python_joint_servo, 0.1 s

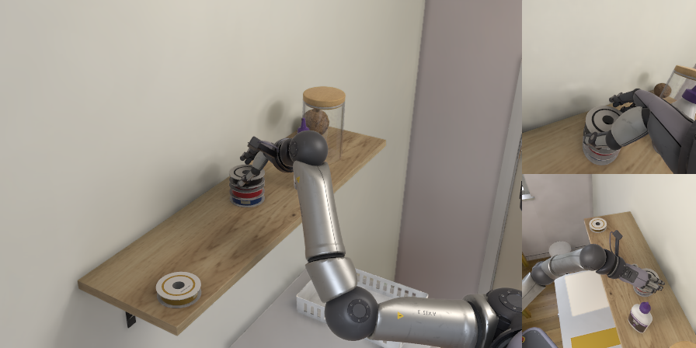R joints 95 -10 -135 85 -70 79 -150, 542 -442 62, 64 -12 -76, 1 -99 17, 74, tips 18 4 105, 18 90 104, 3 91 105, -12 79 104. Torso joints 793. Camera 467 698 663, 3 -88 -47, -100 -3 -1
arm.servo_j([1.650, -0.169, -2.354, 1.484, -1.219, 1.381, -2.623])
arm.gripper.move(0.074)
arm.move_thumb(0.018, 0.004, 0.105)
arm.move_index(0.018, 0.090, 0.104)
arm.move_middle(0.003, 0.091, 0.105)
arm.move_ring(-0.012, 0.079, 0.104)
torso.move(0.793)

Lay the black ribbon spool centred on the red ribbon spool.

arm.servo_j([1.616, -0.185, -2.359, 1.520, -1.213, 1.360, -2.644])
arm.gripper.move(0.059)
arm.move_thumb(0.015, 0.014, 0.104)
arm.move_ring(-0.010, 0.070, 0.104)
